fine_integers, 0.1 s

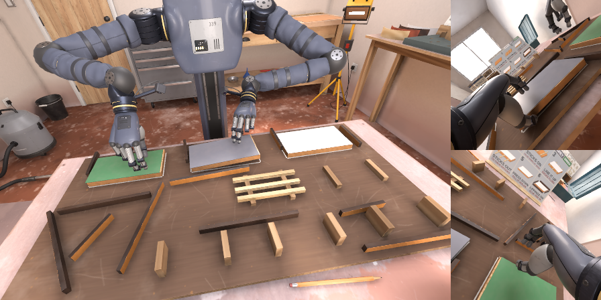R 533 -244 104, 0 0 -100, 100 0 0, 38, tips 15 20 125, 24 74 126, 6 74 125, -10 40 66, -21 39 59. L 414 60 49, 44 -17 -88, -82 33 -47, 60, tips 15 -9 125, 24 -84 126, 7 -84 126, -10 -40 66, -21 -39 60. Base. Camera 1009 -45 482, -78 7 -63, 14 99 -6
53296,-24384,10439,-22190,-22208,-47,3845,1536,2028,12467,2386,7360,12567,633,7388,12537,-1007,4021,6614,-2120,3932,5923,41415,6006,4855,-15790,23249,-5814,6003,1525,-914,12463,2404,-8447,12550,673,-8388,12566,-970,-4014,6568,-2140,-3917,5961,0,0,0

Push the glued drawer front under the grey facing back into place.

53293,-24378,10432,-22188,-22208,-45,3834,1538,2030,12471,2384,7364,12565,630,7392,12534,-1015,4018,6625,-2151,3931,5860,41693,6027,4879,-15792,23239,-5808,6020,1527,-898,12463,2402,-8462,12551,670,-8396,12565,-972,-4015,6552,-2133,-3954,5902,4,0,4
